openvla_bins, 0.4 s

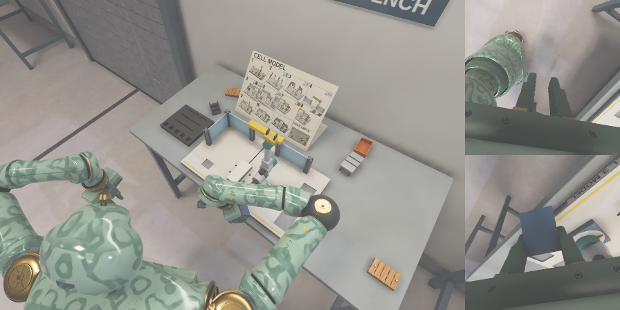R 30 200 879, 40 48 78, -25 -77 59, 43. L -391 153 846, 6 58 82, 43 -75 50, 20. Base. Camera 909, -7 -57 -82

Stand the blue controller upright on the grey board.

81 66 173 143 137 64 75 128 128 128 128 128 128 47 128 128 128
